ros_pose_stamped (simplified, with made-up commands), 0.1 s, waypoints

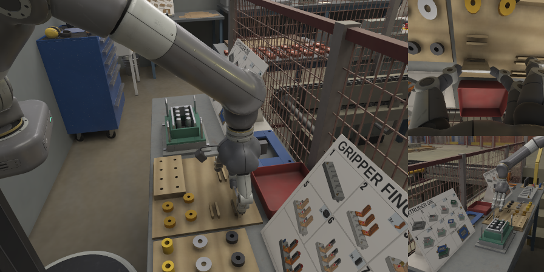R 592 -273 924, 1 2 -100, 22 97 2, 59, tips 0 -42 176, 30 110 168, 0 40 178, -30 111 169. Base. Camera 340 -745 1427, 29 80 -53, 93 -36 -4
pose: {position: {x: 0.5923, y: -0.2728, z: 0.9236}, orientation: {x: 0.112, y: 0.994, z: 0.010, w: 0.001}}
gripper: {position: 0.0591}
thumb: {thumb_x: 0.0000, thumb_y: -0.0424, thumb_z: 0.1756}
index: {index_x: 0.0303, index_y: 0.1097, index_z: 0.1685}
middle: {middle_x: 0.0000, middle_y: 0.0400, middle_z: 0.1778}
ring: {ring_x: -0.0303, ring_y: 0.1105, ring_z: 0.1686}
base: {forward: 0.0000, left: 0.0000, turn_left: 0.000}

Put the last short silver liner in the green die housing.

pose: {position: {x: 0.5924, y: -0.2729, z: 0.9265}, orientation: {x: 0.113, y: 0.994, z: 0.010, w: 0.001}}
gripper: {position: 0.0449}
thumb: {thumb_x: 0.0000, thumb_y: -0.0234, thumb_z: 0.1716}
index: {index_x: 0.0303, index_y: 0.1017, index_z: 0.1735}
middle: {middle_x: 0.0000, middle_y: 0.0109, middle_z: 0.1697}
ring: {ring_x: -0.0303, ring_y: 0.1086, ring_z: 0.1699}
base: {forward: 0.0001, left: 0.0000, turn_left: 0.000}
